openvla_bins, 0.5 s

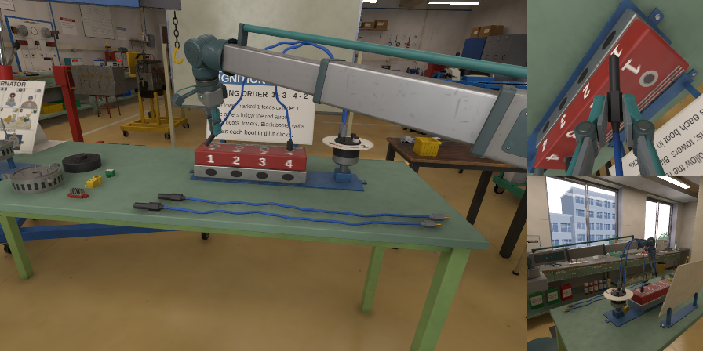R -148 -146 886, 3 76 65, -56 -53 64, 15. Base. Camera 389, 3 -92 -38

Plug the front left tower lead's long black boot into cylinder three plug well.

180 119 142 161 120 62 0 128 128 128
